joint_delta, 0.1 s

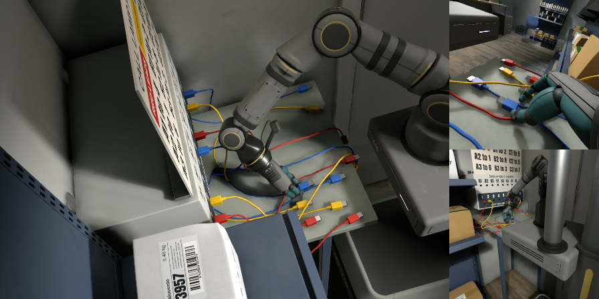R joints 44 61 40 88 -6 77 -91, 382 -17 862, -50 -5 -86, -9 100 0, 9, tips 13 24 105, 13 55 106, 5 36 62. Torso joints 578. Base. Camera 509 484 1883, 2 -55 -84, -96 23 -17

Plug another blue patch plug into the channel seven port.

R503504496511496488495493t500505500i500494500m500500500
